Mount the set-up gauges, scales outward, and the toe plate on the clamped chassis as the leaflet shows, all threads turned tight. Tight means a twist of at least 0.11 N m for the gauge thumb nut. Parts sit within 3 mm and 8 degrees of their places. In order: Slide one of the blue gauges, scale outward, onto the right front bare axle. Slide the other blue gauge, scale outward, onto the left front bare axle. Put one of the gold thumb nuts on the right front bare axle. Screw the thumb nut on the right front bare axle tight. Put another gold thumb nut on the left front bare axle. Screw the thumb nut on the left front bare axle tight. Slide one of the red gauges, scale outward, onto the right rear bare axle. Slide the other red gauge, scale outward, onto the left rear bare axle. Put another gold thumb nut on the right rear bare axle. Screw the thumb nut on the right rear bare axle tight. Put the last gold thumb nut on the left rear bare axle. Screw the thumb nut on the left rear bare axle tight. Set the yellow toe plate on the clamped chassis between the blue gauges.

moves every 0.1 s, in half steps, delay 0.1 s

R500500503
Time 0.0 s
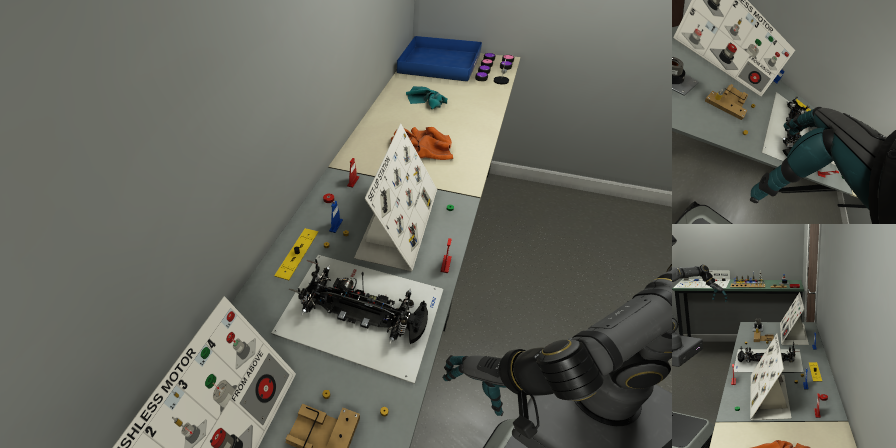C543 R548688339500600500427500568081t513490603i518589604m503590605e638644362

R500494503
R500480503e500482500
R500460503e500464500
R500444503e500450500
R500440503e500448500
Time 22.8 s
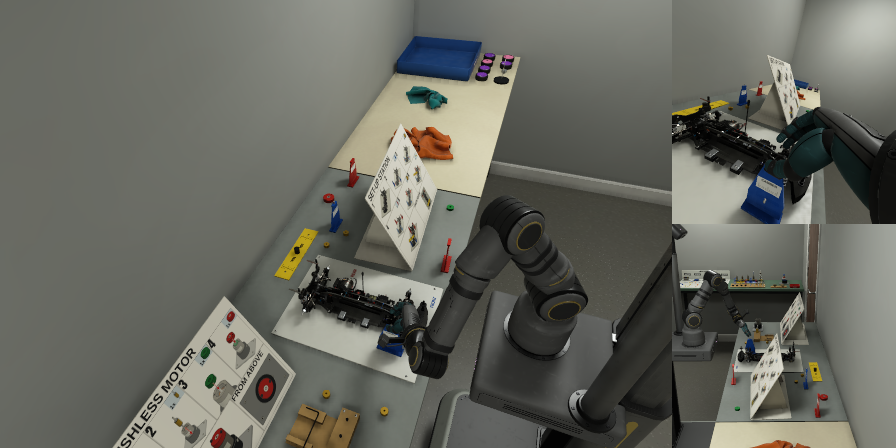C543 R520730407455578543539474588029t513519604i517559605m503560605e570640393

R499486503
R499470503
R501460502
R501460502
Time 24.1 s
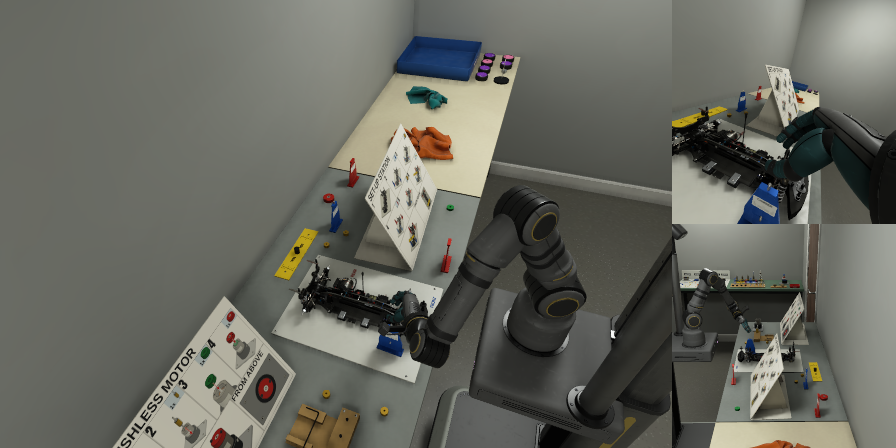C543 R521723411455578543539474588029t513519604i517559605m503560605e576636397

B519450499
B521443500
B522440500
B523440499
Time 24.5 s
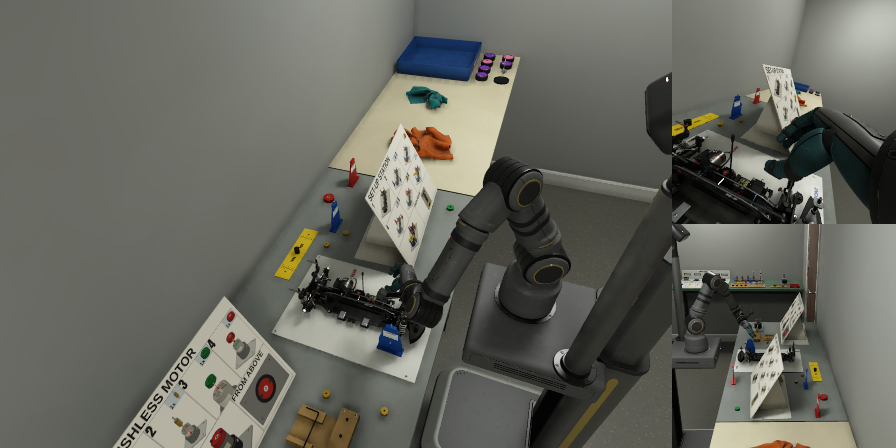C543 R522723435455578543539474588029t513519604i517559605m503560605e577636419

B522443499
R497500499 B520448500
B516455500
B512466500
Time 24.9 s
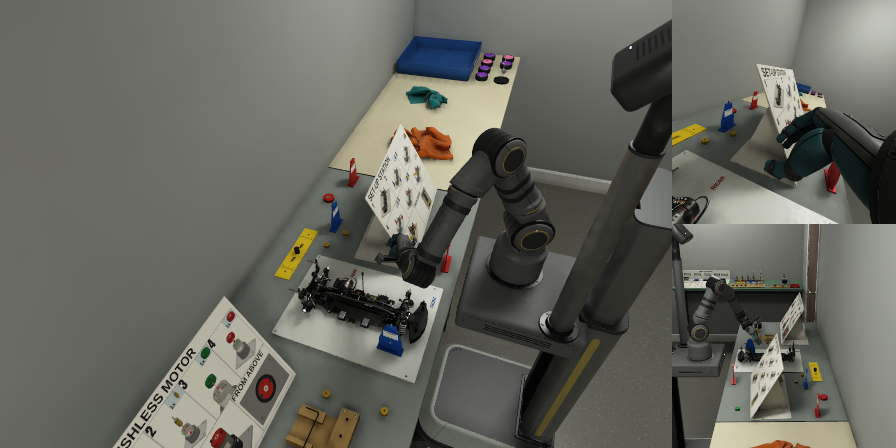C543 R522723461455579543539474588029t513519604i517559605m503560605e578636445

B508478500
hold
hold
hold
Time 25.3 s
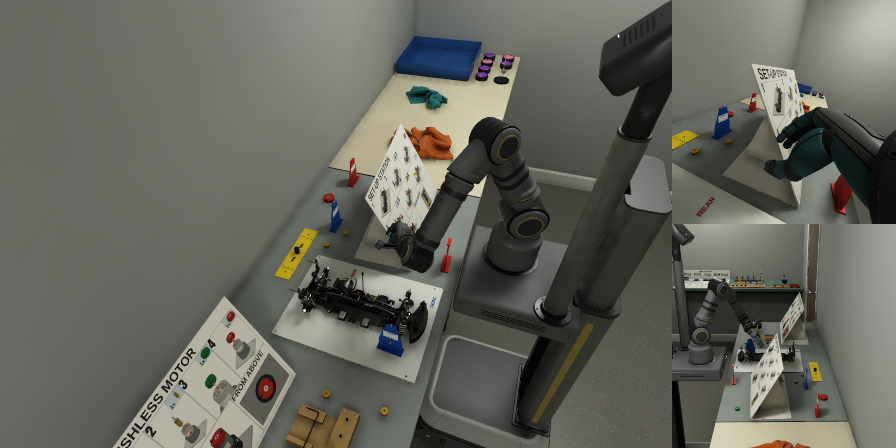C543 R523723469455579543539474588029t513519604i517559605m503560605e578636456

hold
hold
R478488500494490505500
R455472493487480510500
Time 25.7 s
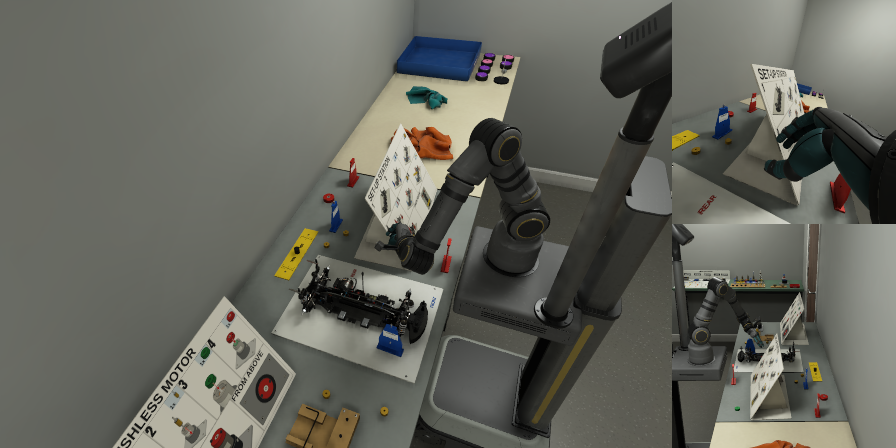C543 R523723469455578543539474588029t513519604i517559605m503560605e578636455

R424448489480466518500
R404434490477456522500
R394428495480446523500
R392434500485440520500
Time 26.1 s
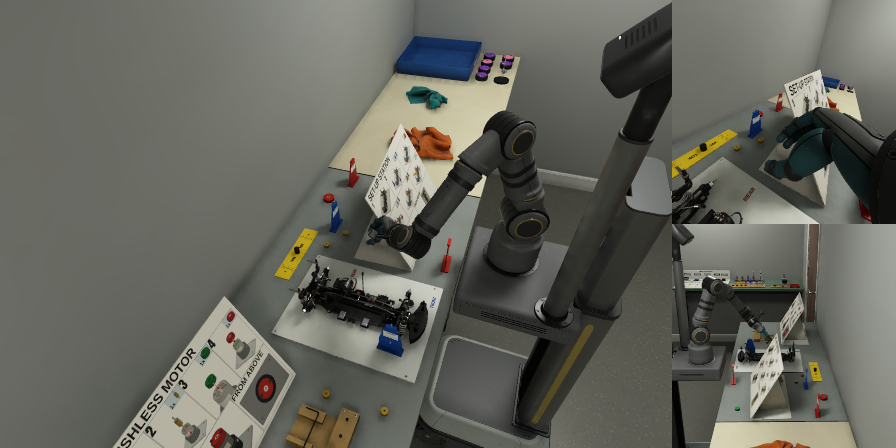C543 R508714466440577522521488597029t513519604i517559605m503560605e585633457

R395448512492436517500
R399460521497434512500
R410472534505434506500
R419478545512434501500
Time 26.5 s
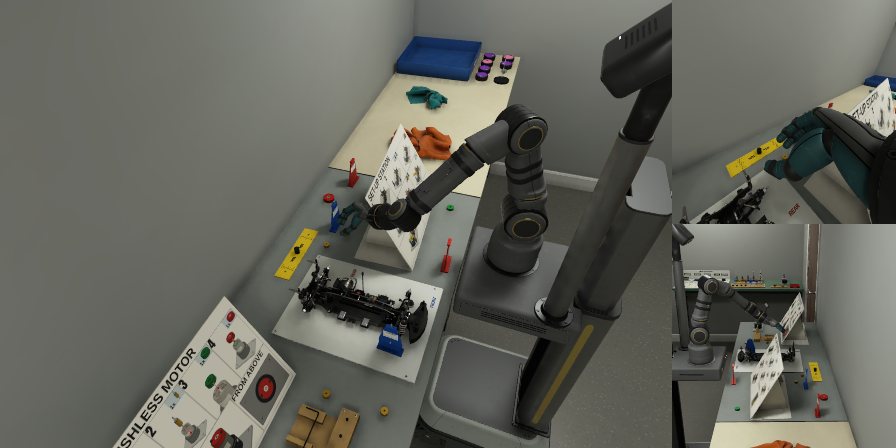C543 R489705467430571493484493598029t513518604i517559605m503560605e591631459

R431486559517436494500
R441496572521436488500
R452508587526440481500
R462518598528444476500
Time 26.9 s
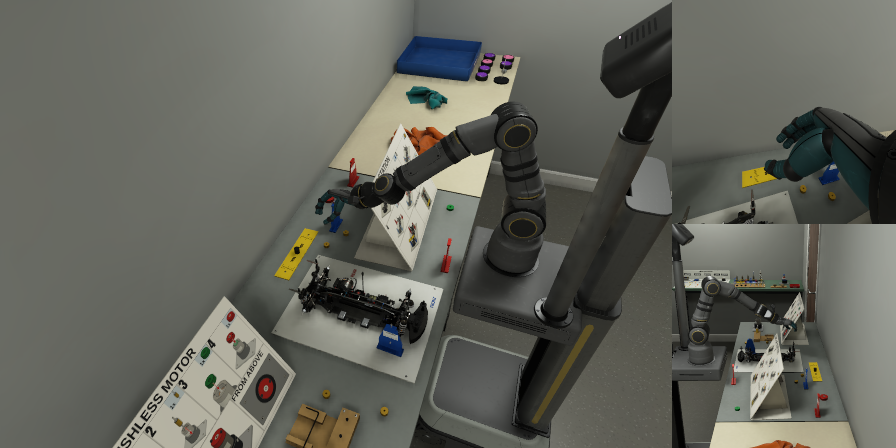C543 R476703478442577474443484581029t513518604i517559605m503560605e587633465

R473524601527452472500
R483526599526460470500
R491534597525464468500
R499550605526468466500
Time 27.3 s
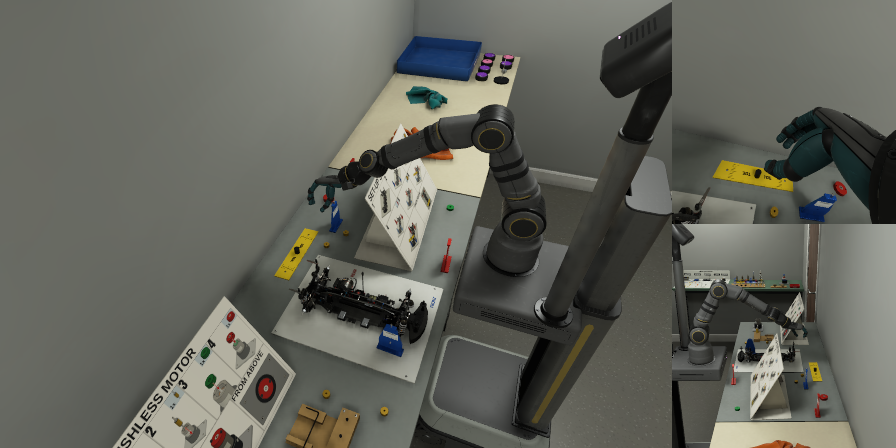C543 R473708496465590475421485559029t513519604i517559605m503560605e578637468

R507566614524470462500
R515578617523474460500
R522580616521478459500
R527580613521482459500
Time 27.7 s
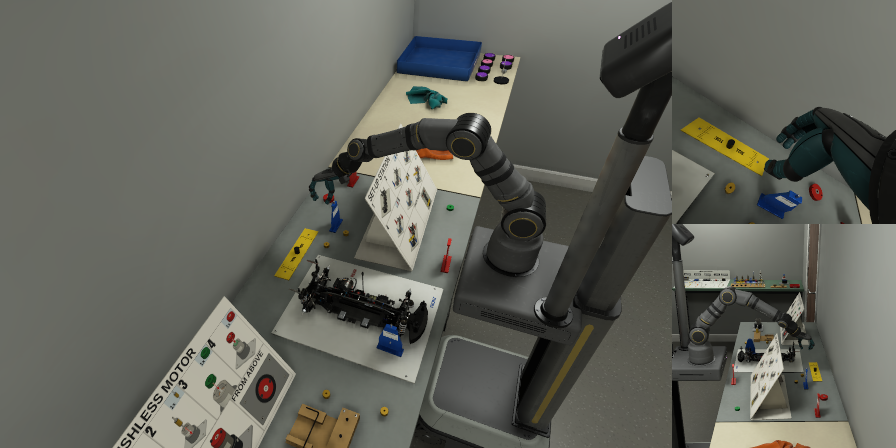C543 R475720514488598483410497544029t513519604i517559605m503560605e569644474

R527570600518484463500
R524554579515488471500
R515534550509492482500
R507516525505498491500
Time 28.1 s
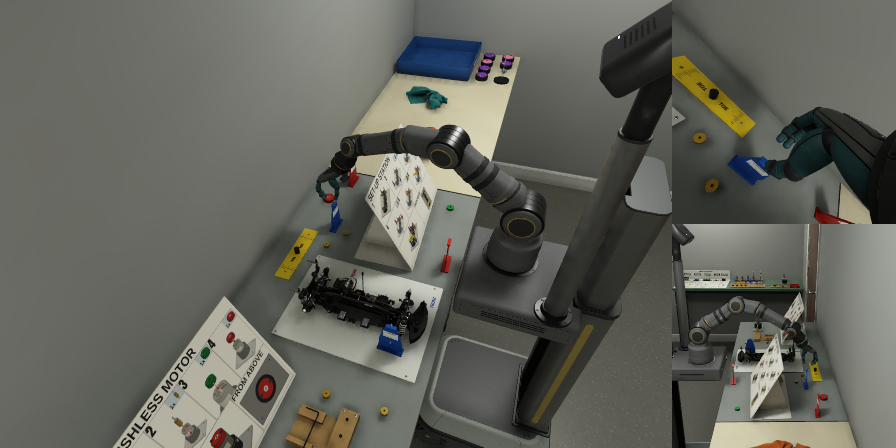C543 R481732531511599493408512536029t513519604i517559605m503560605e560656481

R502504510503500496500
hold
hold
hold
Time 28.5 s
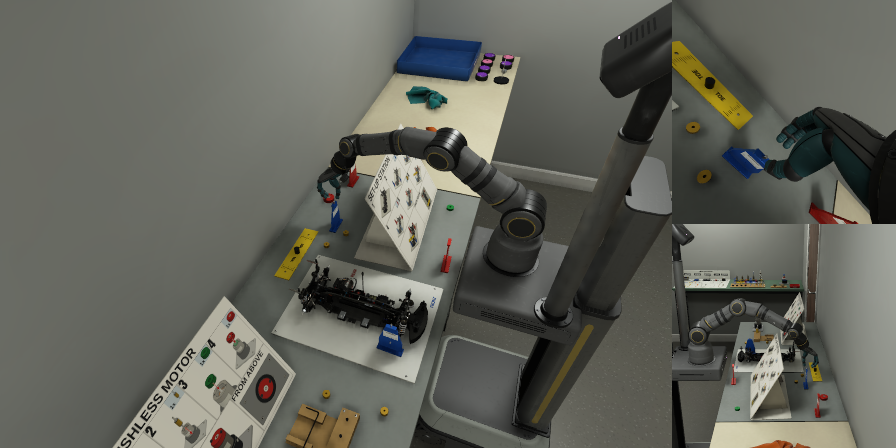C543 R481733533513599495408514536029t513519604i517559605m503560605e559658483

hold
hold
R501500497
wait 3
R503508501500502500500
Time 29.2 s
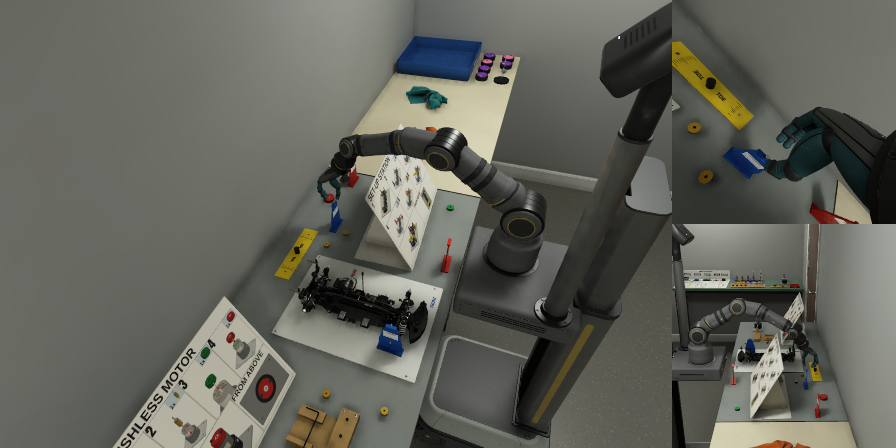C543 R481733533513599495408514536029t513519604i517559605m503560605e559658482

R504518500501504502500
R506532499
R507538497
R508540498500502500500
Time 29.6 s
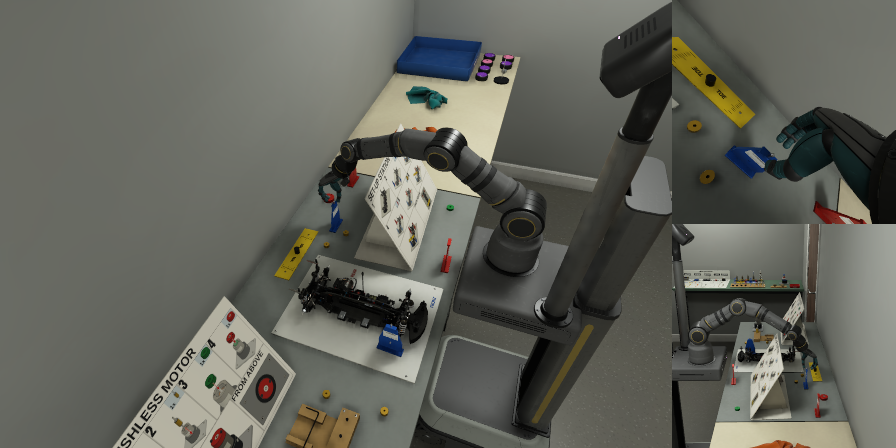C543 R482737532512599495408513538029t513519604i517559605m503560605e559658482

R506538499
R504532498
R504522498
R502512499
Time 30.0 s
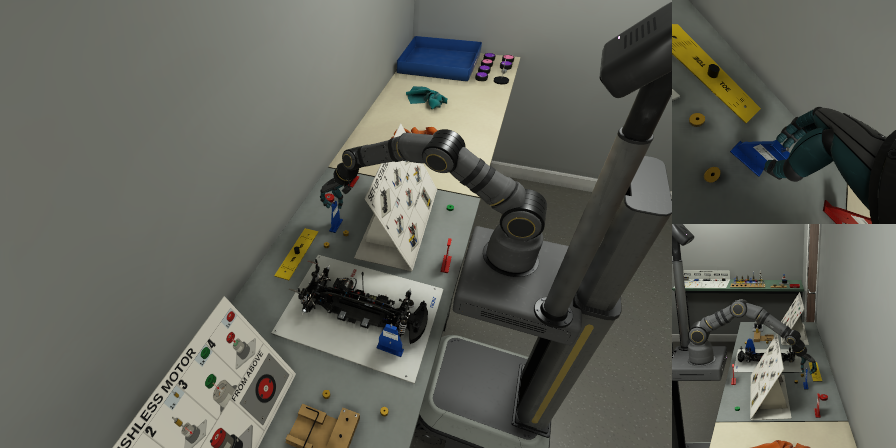C543 R483744532513599495409514538029t513519604i517559605m503560605e558660483

hold
hold
Rt500503500i501498500m500498500
Rt500505500i501496500m500496500
Rt500505500i500496500m500496500
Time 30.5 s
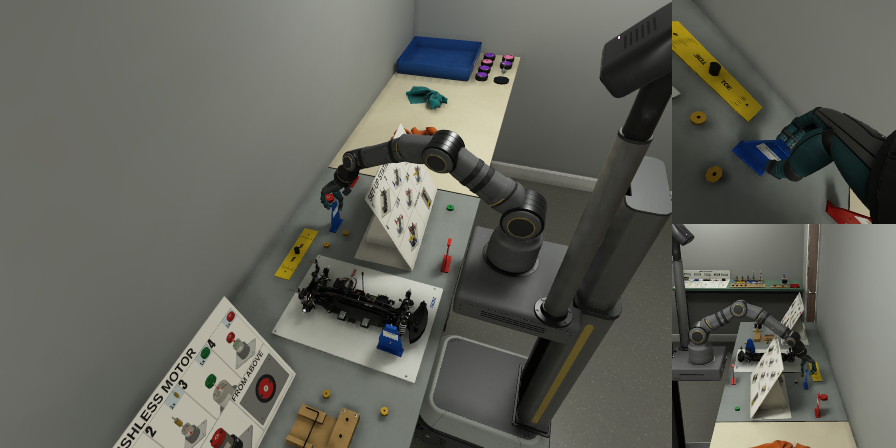C543 R483744532513599495409514538028t513519604i517559605m503559605e558660483

Rt500504500i500496500m500496500
Rt500504500i500496500m500496500
Ri500496500m500496500
Rt500504500i500496500m500496500
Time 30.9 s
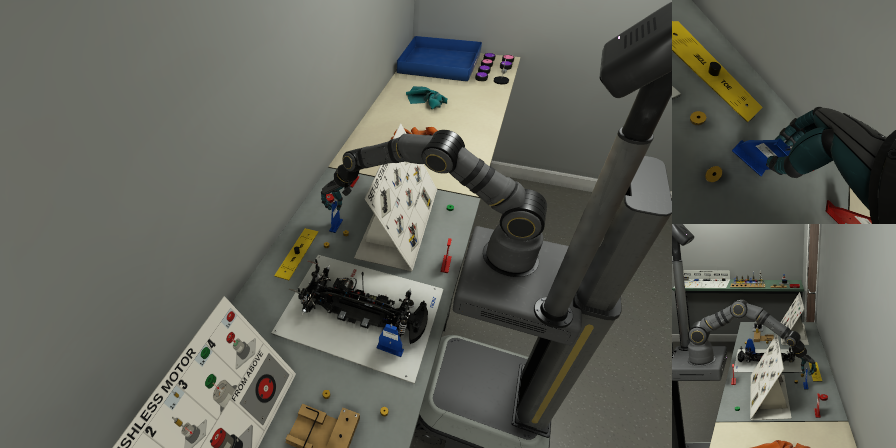C543 R483744532513599495409514538016t513525604i518553605m503554605e558660483

Rt500504500i500496500m500496500
Rt500504500i500496500m500496500
Rt500504500i500496500m500496500
Rt500504500i500495500m500496500
